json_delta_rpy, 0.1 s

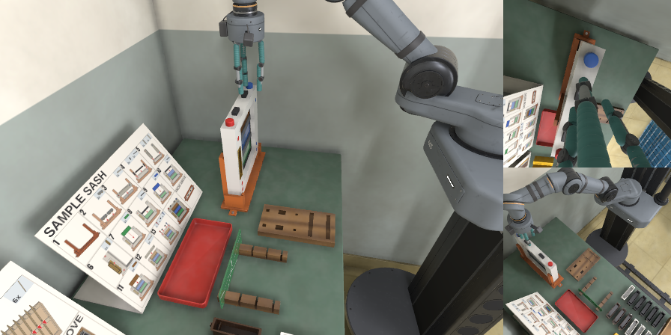R 628 -234 1093, 0 0 -100, -56 -83 0, 51. Base. Camera 478 600 1468, 14 -76 -64, -99 -15 -3

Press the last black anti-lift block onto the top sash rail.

{"arm": {"position": {"x": -3.2, "y": 0.0, "z": 11.7}}}
